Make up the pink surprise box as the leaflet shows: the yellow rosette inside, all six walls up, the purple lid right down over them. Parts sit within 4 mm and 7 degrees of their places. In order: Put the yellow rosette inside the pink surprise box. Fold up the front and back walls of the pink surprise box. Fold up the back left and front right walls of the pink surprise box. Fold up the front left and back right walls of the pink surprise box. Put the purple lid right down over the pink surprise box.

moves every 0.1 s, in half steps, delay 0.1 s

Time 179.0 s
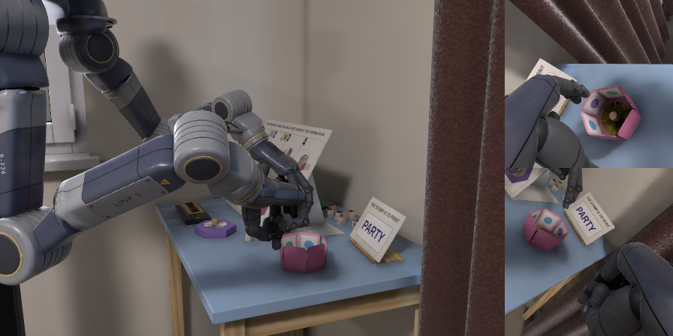C511 R506561411517597519565474572000t521544580i518548625m506543574r490540566l478539560e417553396 L511563473500600500411500545096t515512623i523394624m506394625r490460566l478461560e440535542

L448526547496504498500
L437532560496506498500e393522518
L434534568e388508522
L434536572498504500500e388492526
L434532572498504500500e392476532
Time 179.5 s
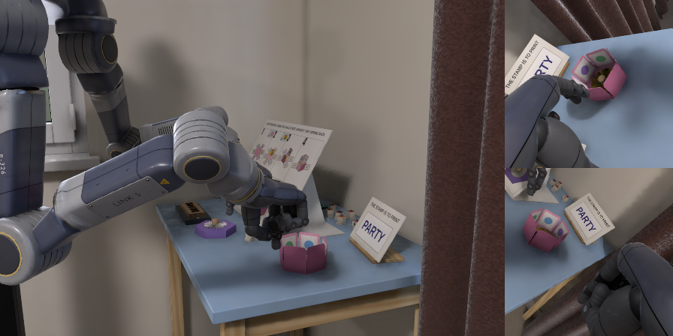C511 R506561411517597519565474572000t521544580i518548625m506543574r490540566l478539560e417553396 L497571488501600497412503548096t515512623i523394624m506394625r490460566l478461560e415540546

L433528576498502500500e406448553
L433522580e425410579
L435514582e444382587
L445498581502496502500e463370580
L457486576504494504500e482370566
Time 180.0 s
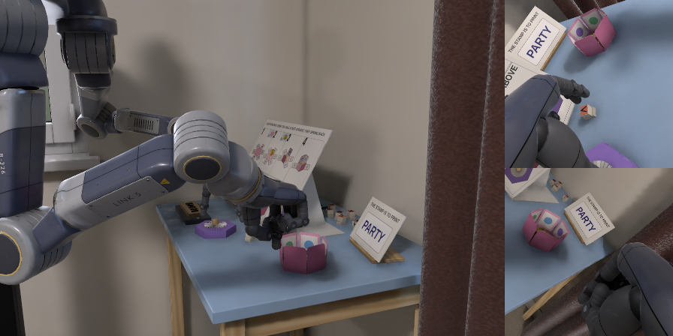C511 R506561412517597519565474572000t521544580i518548625m506543574r490540566l478539560e418553396 L479577510502600496413504549096t515512623i523394624m506394625r490460566l478461560e391521563

L473480555504494504500e496400545
L487480533504494502500e500444520
L498498500500500500500
hold
L498500500
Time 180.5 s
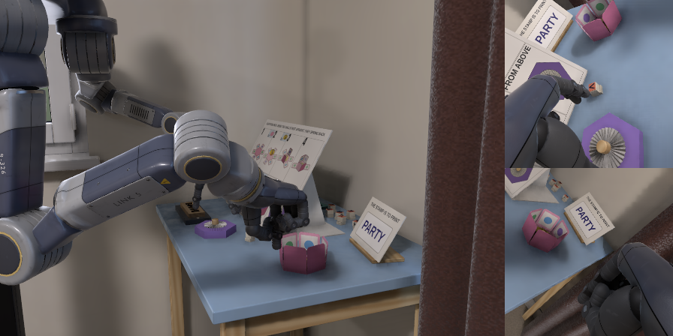C511 R506561411517597519565474572000t521544580i518548625m506543574r490540566l478539560e418553396 L475575518501600498412502547096t515512623i523394624m506394625r490460566l478461560e388504571

hold
hold
hold
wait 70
L505500484502484500500e503528490
L513500471502468502500e506558475
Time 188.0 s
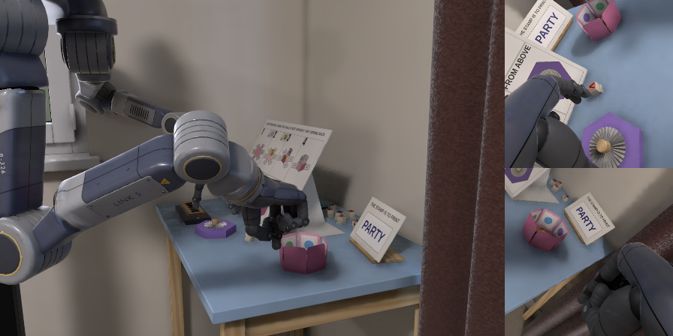C511 R506561412517597519565474572000t521544580i518548625m506543574r490540566l478539560e418553396 L475575518501600498411502546096t515512623i523394624m506394625r490460566l478461560e388504571

L515498471502462502500e511564471
L510498479504460500500e512554473
L503498492502458500500e508540479
L498496504500458500500e505524486
L495498510500458500500e507514491
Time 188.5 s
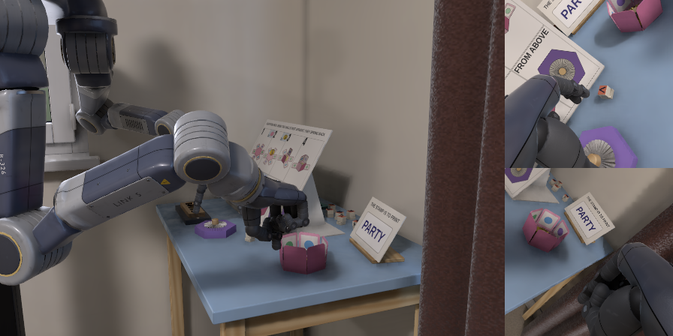C511 R506561411517597519565474572000t521544580i518548625m506543574r490540566l478539560e418553396 L478575513500600499400500509096t515512623i523394624m506394625r490460566l478461560e390518565

L491498515500458500500e510508497
L489498517500460500500e514502501
L489498517502460500500e520502504
L489500517502458500500e527502506
L489500517500458500500e531502505
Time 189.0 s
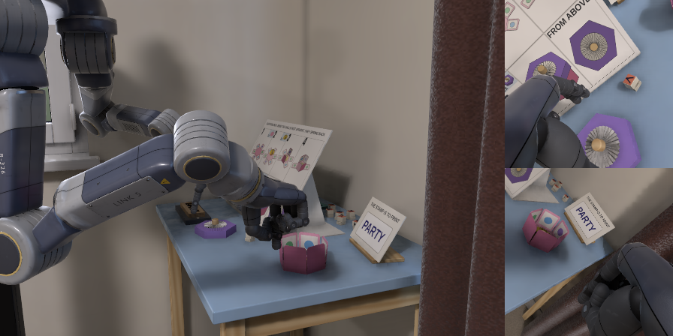C511 R506561411517597519565474572000t521544580i518548625m506543574r490540566l478539560e418553396 L476575517501600500405501470096t515512623i523394624m506394625r490460566l478461560e392520564

L491498515500462500500e528504503
L491498513500468500500e526504502
L495498507500482502500e516504501
hold
L498500500500500500500
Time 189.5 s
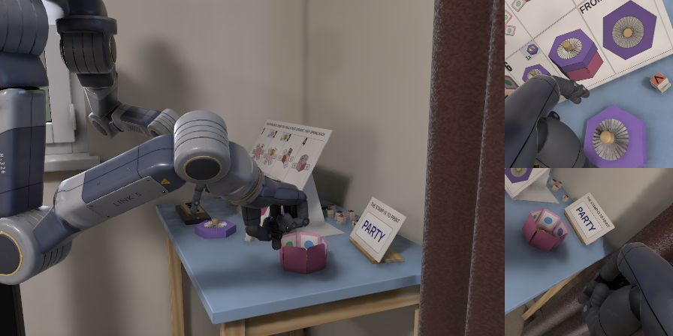C511 R506561411517597519565474572000t521544580i518548625m506543574r490540566l478539560e418553396 L475575521500600500416500445096t515512623i523394624m506394625r490460566l478461560e399521565

hold
hold
hold
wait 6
L500516498
L500534500500498500500
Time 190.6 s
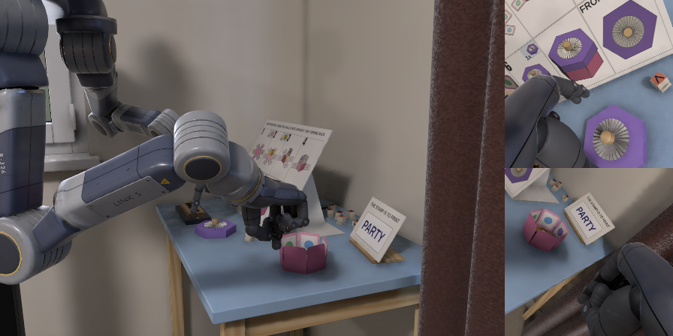C511 R506561411517597519565474572000t521544580i518548625m506543574r490540566l478539560e417553396 L475575521500600500416500446096t515512623i523394624m506394625r490460566l478461560e399521565

L498544500
L498544498
L498534498
L498524500
L500516500
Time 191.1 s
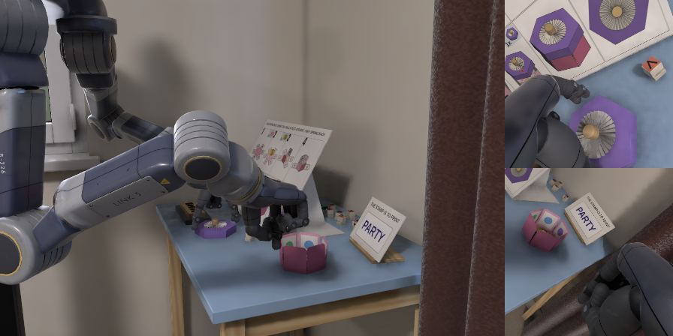C511 R506561411517597519565474572000t521544580i518548625m506543574r490540566l478539560e417553396 L475586521500600500417500445096t515512623i523394624m506394625r490460566l478461560e398523563

L498512498
L498508498
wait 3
L498498500
hold
hold
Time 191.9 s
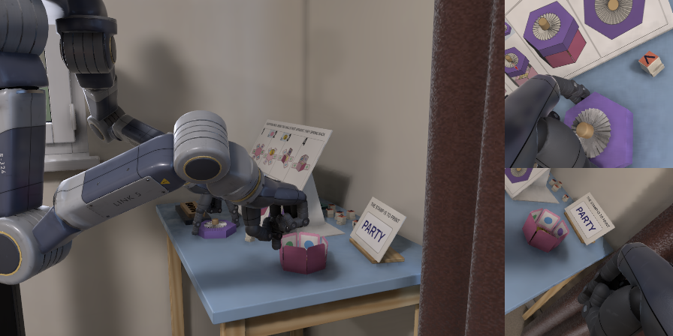C511 R506561411517597519565474572000t521544580i518548625m506543574r490540566l478539560e417553396 L475589521500600500417500445096t515512623i523394624m506394625r490460566l478461560e398524563

Lt500489501i500509501m500509500
Lm500513500
Lt500490501i500508501
Li500502500m500501500
Lt499489502i500505502m500503501r500500498l501500499
Lt499482502i500509502m500507501r500500497l501500497
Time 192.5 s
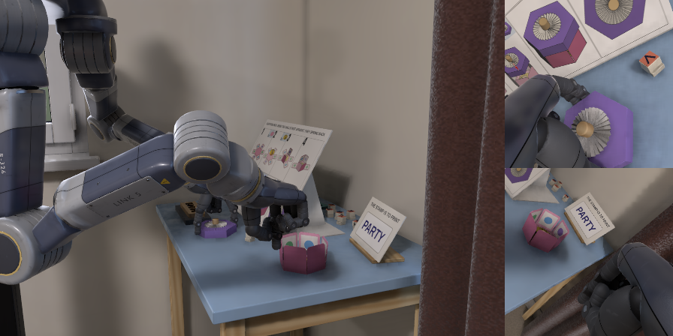C511 R506561411517597519565474572000t521544580i518548625m506543574r490540566l478539560e417553396 L475589521500600500417500445089t516505624i523401625m506401625r490460566l478461560e398524563

Lt500478502i500512502m500510501
Lm500511500r500500497l501500497
Lr500500497l501499497
Lt502479501
Lm500509500r500500497l500500498
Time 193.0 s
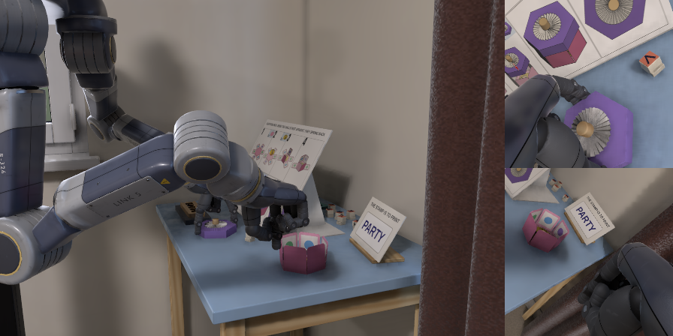C511 R506561411517597519565474572000t521544580i518548625m506543574r490540566l478539560e417553396 L475589521500600500417500445088t515504624i524402625m507401625r490460562l479461555e398524563

Lr500500497l500500498
hold
L498496500
L498494500r500499498l500499498
L502484496
L509470491500498500500
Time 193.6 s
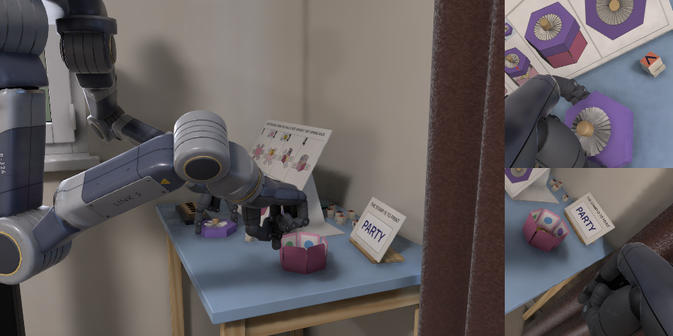C511 R506561411517597519565474572000t521544580i518548625m506543574r490540566l478539560e417553396 L475588521500600500417500445088t516504624i524401625m507401625r490460558l479460553e398523563

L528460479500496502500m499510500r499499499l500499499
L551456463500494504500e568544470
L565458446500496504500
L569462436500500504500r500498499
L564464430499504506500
